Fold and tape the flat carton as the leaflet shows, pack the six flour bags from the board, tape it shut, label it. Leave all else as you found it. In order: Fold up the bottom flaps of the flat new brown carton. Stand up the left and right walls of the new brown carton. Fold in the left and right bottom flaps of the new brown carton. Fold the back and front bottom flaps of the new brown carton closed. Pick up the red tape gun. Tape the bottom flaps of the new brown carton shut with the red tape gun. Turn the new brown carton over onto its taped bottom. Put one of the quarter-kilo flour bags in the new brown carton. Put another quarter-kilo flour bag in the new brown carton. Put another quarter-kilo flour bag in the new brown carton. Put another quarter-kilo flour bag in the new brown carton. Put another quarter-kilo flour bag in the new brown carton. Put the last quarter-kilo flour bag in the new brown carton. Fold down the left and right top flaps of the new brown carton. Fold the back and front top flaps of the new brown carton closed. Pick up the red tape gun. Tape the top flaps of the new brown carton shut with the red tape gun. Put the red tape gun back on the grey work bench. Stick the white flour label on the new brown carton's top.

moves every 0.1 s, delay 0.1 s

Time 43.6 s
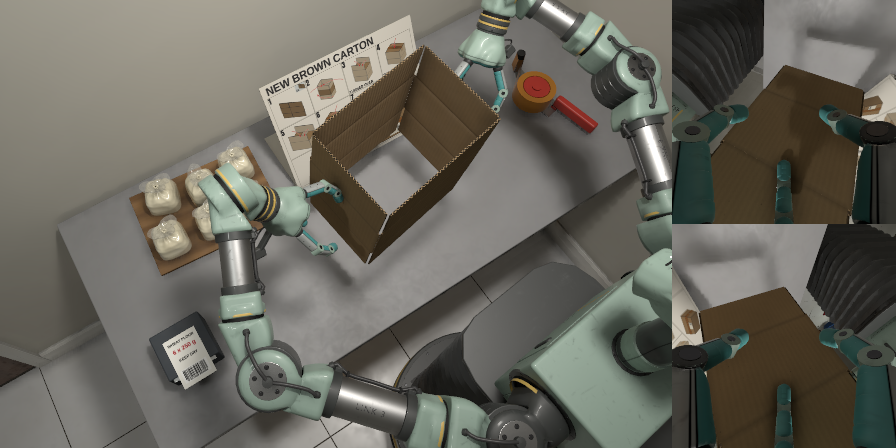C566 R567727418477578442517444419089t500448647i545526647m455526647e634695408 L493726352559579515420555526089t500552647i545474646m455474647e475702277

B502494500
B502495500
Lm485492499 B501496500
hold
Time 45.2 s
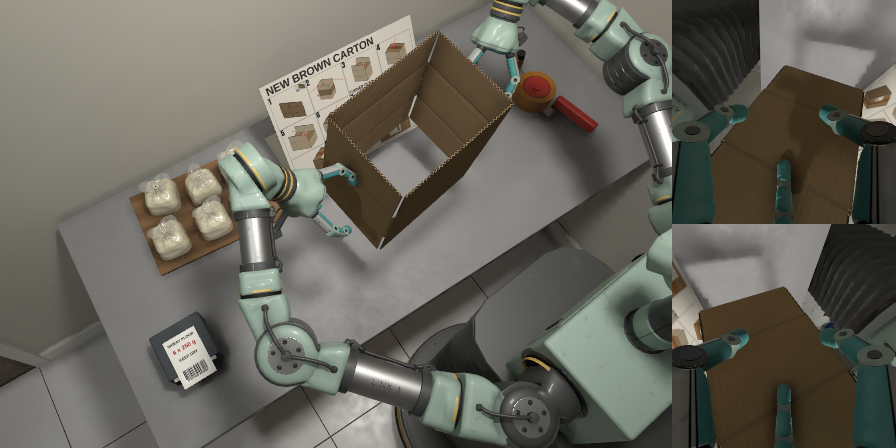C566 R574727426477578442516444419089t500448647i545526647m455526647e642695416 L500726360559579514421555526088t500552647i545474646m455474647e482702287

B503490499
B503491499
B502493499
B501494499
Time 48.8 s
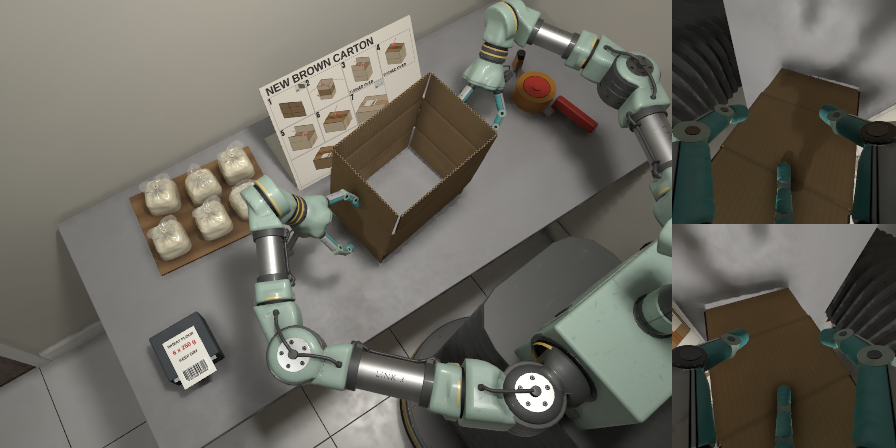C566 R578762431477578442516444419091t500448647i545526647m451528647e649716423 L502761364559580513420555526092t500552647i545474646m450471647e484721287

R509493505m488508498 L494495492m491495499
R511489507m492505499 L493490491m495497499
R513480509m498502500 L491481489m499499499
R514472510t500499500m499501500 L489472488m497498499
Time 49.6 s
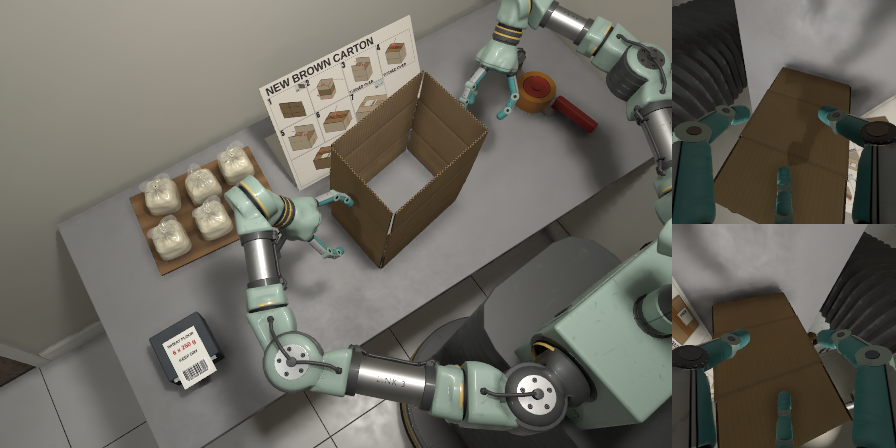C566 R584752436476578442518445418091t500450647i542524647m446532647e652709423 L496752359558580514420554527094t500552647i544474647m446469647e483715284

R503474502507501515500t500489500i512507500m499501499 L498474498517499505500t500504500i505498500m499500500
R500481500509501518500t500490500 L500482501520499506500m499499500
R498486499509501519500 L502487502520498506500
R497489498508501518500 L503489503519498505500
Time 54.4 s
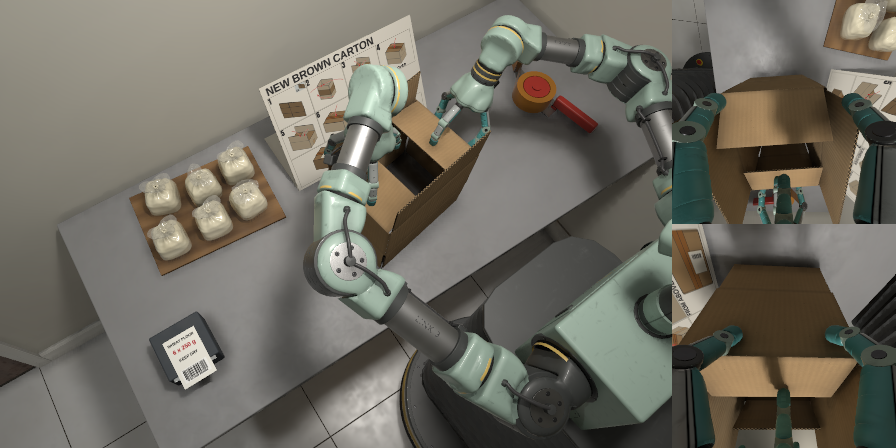C566 R564755419465588467528476407103t500440647i551529647m448529646e653713424 L514726384496600502408495540141t500578646i568461647m431460646e502680314

R504500496497500503500 L501492542505523508500
R503500497m503500501 L507500546504523507500
R503500498499500501500 L512512547502520505500
R502499498m502501501 L515523544501517504500
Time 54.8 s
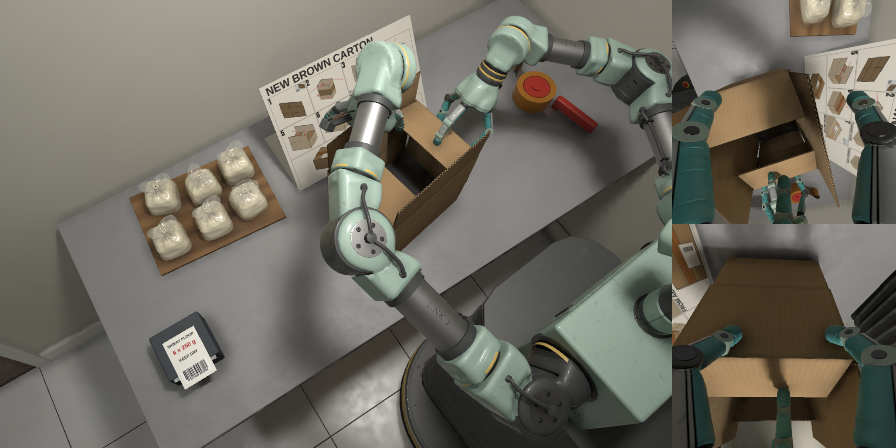C566 R565755418462585464529474408102t500440647i551529647m449529647e656715424 L513723397489599510421486560142t500582646i571459647m429459646e509678322

L515533536500512502500
L515540527500508501500
R500497498m502500500 L514542519
R501494498 L514540514
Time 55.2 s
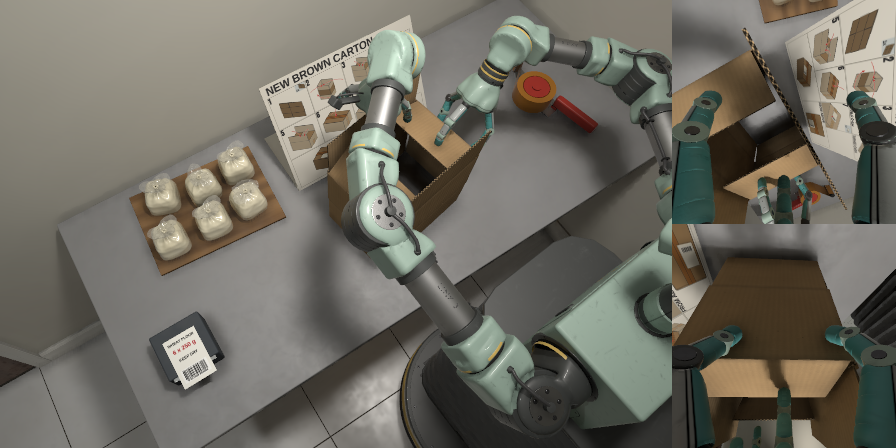C566 R566755418461585463529473408103t500440647i551529647m449530647e657715424 L518732409488599511432484571142t500582646i571459647m429459646e516683333

R503487500501500499500 L513536510
R505478502502500498500m501500499 L512531508
R506466504504500496500 L510526505
R506455504506500494500m499500500 L507521501
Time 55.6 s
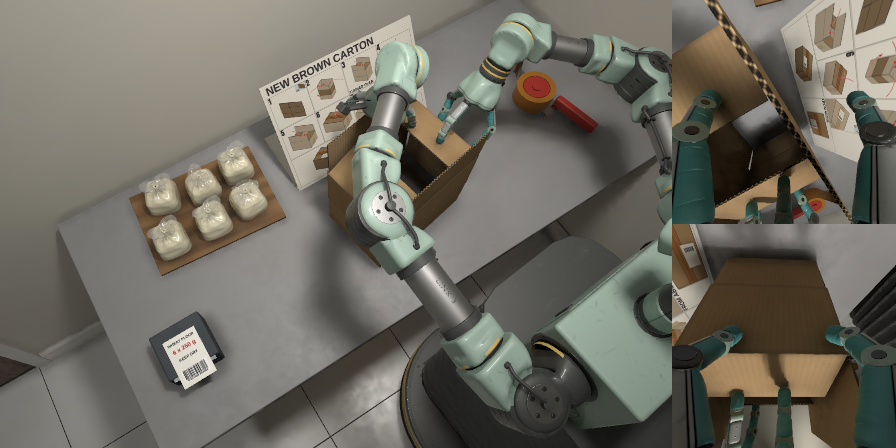C566 R566752418462585464529474408102t500440647i551529647m450530647e657713424 L522743414488599512433483572142t500582646i572459646m428459646e517691337

R504445502509500492500m498500500 L504516499i498499500
R504439497512502490500 L503512497i497499500
R505441489513505490500m499500500 L502508496i496499501m501501501
R507447480515509492500 L502505496
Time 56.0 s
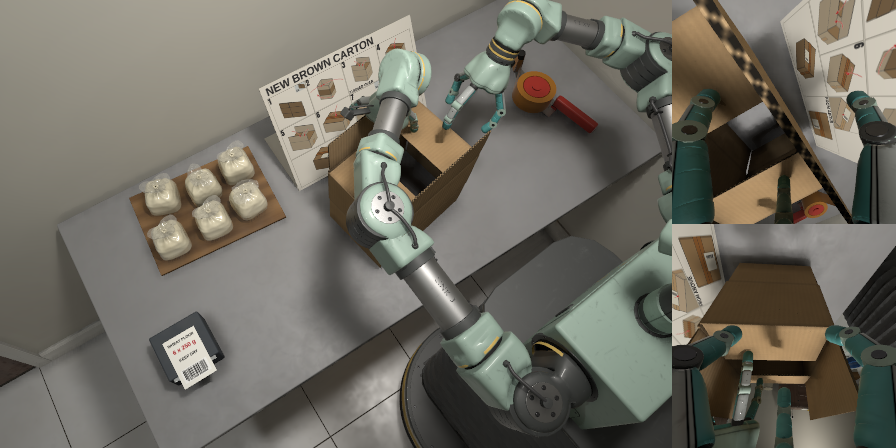C566 R568738420468590471527479406103t500440647i551529647m449530647e654701423 L524749415488599512433484573142t500582646i573460646m428459646e517694338

R511458470515513495500 Li496499501
R512469464515515498500
R510481471511513500500
R506490482506508501500 Li496498501
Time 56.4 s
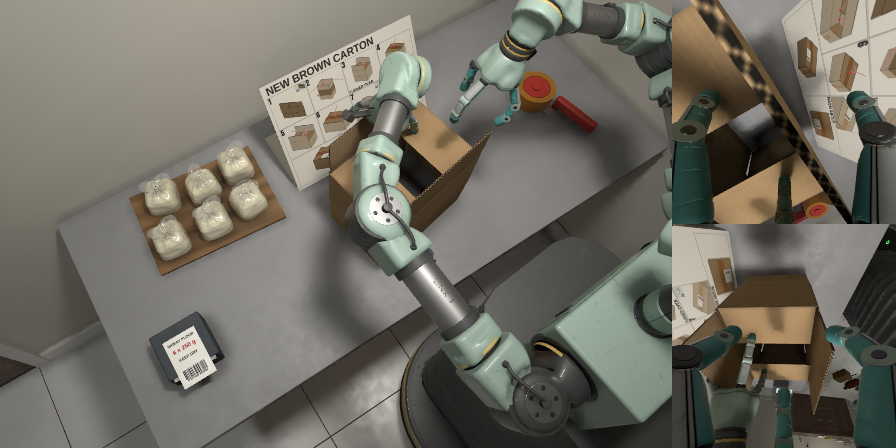C566 R571724413473596489514492401103t500440647i551529647m449530647e654688420 L524750414488599512433484573142t500582646i572460646m428460647e517694338

R503496492 Lm502499500
hold
Li496499502
Lm502499501
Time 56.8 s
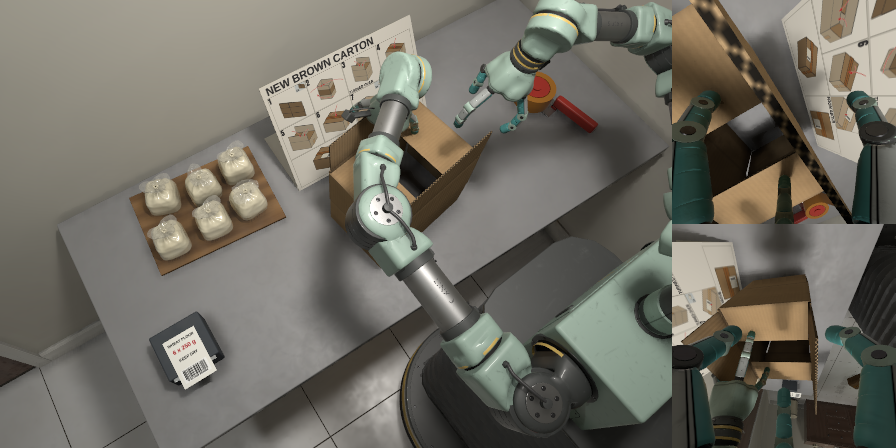C566 R572721409471596496507498400103t500440647i551529647m449530647e656686419 L524750414488599512433484573142t500582646i572459646m428459646e517694338

R501498495501501500500 Li495499502
R504497482505506501500 Lm502500501
R507495467509513503500
R509496453512518505500 Li495500501
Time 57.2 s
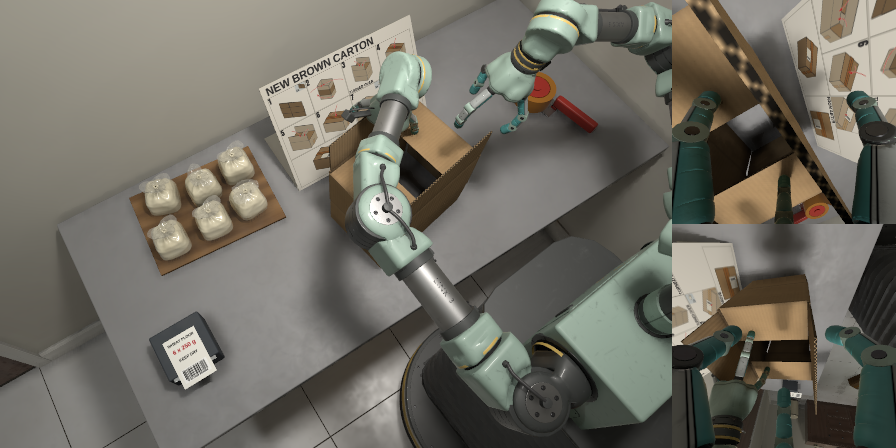C566 R573721408471596497506499400103t500440647i551529647m449530647e656685419 L524750414488599512433484573142t500582646i571458647m429459647e517694338

R508500446514520506500e485487494 Lm502500500
R506506444514520506500e473485491 L500501497501500501500
R501512445514519506500e461484488 L500501497501500502500i496501501
R495519451511517505500e453488486 L500500497503500503500
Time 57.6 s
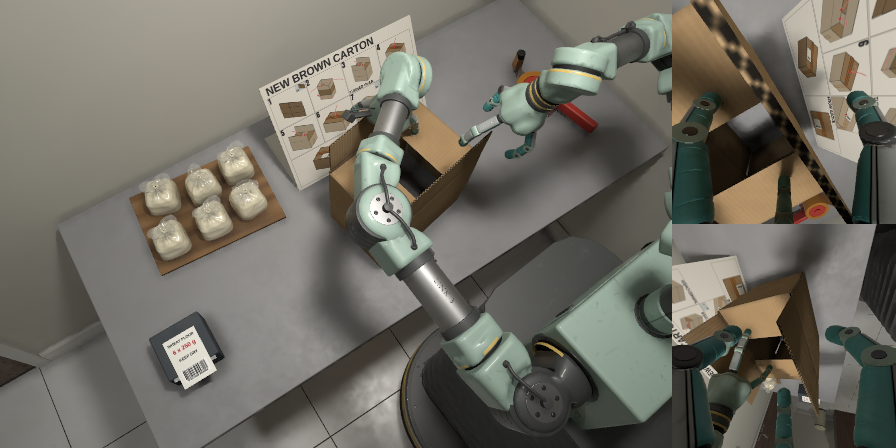C566 R575721394468593517486513402103t500440647i551529647m449530647e653681417 L524750414488599512433483572142t500582646i570458647m429459646e517694338

R489525459509514504500e449495486 L501499497505500504500
R483529473506509503500 L502498497508500507500i498501502m503499501
R478529487 L502497496510500509500
R476525500501503501500 L503496496511500510500m503499501
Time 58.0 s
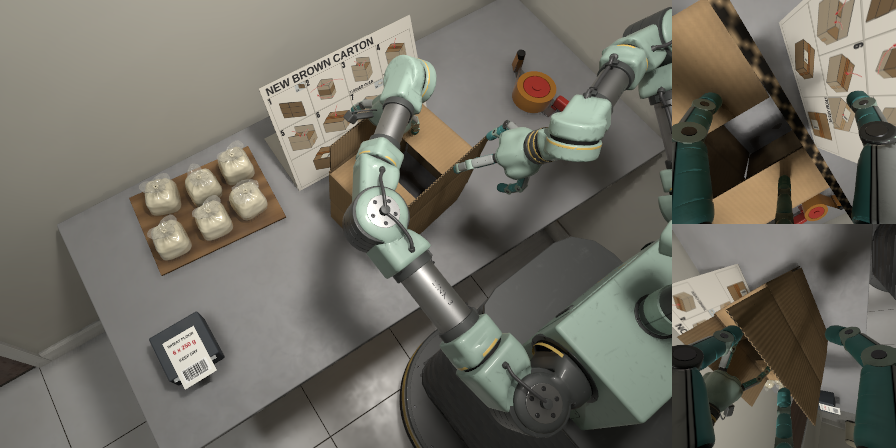C566 R572728381467589532470522407103t500440647i551529647m449530647e639678413 L524749414485598515434478572142t500582646i570458647m429459646e515694337

R476520509500501500500 L502496496511500510500i499502501
R477516515 L502497496509500509500
R478514518 L502498496507500507500i499501500m503499501
R480515519 Lt500499500
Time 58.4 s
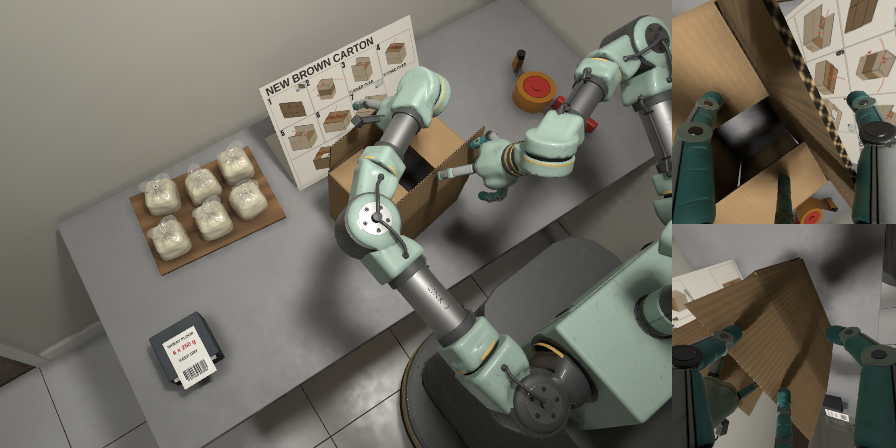C566 R565735383468588534467523408103t500440646i551529647m449530647e632682413 L525748414475593526436464568142t500582646i570460648m430460647e512693333

R481517519 Li500499499m502498501
R482521519m499500500 Li501498499
R484525517 L500502499499500500500t500499501i501498499m500497500
R486527515 L500502499497500498500
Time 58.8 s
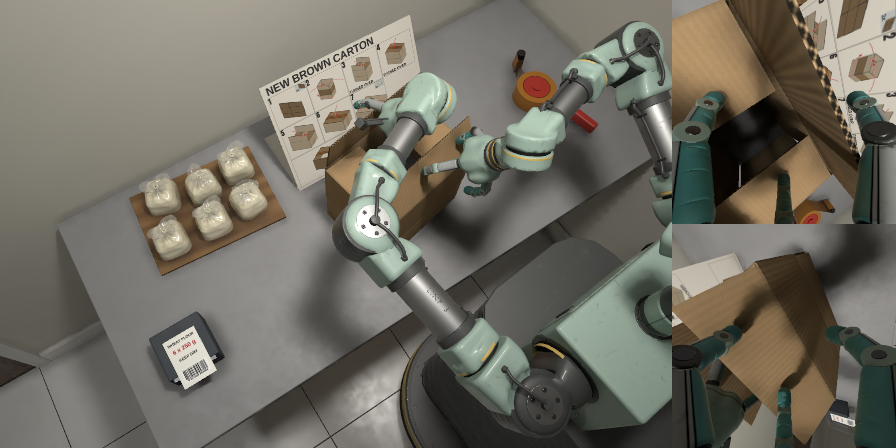C566 R559739388468588534468524408103t500440646i551529647m449530646e631686414 L525747413472592529438460567142t500582646i569461648m431460648e511693332

R489529512 L499503499496500497500i502498499m499497499
R491528510 L498501497494500495500i502498499
R494526507 L497498495493501494500i502498499m498498499
R496521505m501502501 L495494490492502494500
